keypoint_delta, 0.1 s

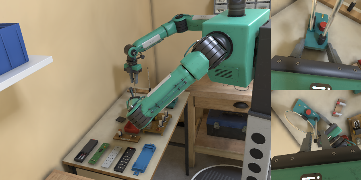R -82 694 1501, -1 100 1, 80 1 -60, 24. L -92 867 1489, -5 57 82, 100 0 6, 58. Base. Camera 887, -5 45 89, 99 11 0

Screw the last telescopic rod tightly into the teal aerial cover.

R500477500496500493505500507 L500501500492500500504500501 B500500500
